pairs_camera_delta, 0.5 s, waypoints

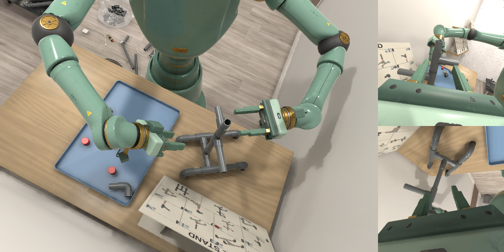R -41 43 723, 68 12 72, -57 -53 63, 50. L 149 -11 696, -98 8 -17, -14 -93 35, 56. Base. Camera 921, 12 -36 -92

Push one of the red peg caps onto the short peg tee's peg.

R: position x=-95 y=+30 z=+39 rotation rx=-30.9 ry=-14.4 rz=-26.2 | L: position x=-13 y=+28 z=+34 rotation rx=+0.6 ry=-0.5 rz=-0.3 | base forward=+0 left=+0 turn_left=+0.0
